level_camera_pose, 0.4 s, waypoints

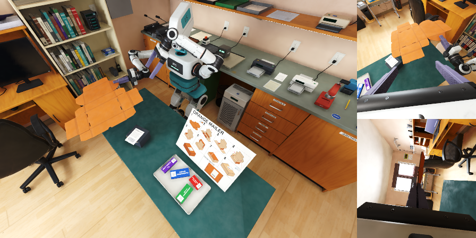R -509 698 962, -88 0 -48, 0 100 0, 2. L -196 533 856, -61 77 -20, -31 0 95, 128. Base. Camera 920, -1 77 64, 100 2 0
R373675490412500452500600500002 L451633464439577480469500595128 B500500500

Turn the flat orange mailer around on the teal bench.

R373675491412500453500600500000 L451633464440577481469499595128 B502499526
